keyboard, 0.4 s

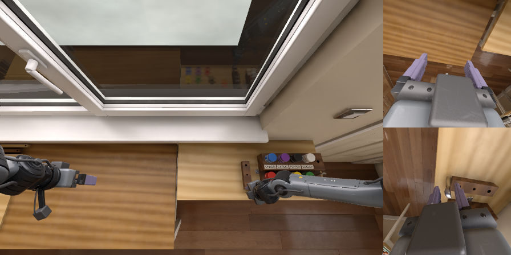R 296 906 4, 0 100 0, -35 0 94, 36. L -387 600 39, 0 100 0, 100 0 0, 94. Base. Head 0 69. Camera 986, 0 93 36, 100 0 0

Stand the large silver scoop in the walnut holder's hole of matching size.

R> x36
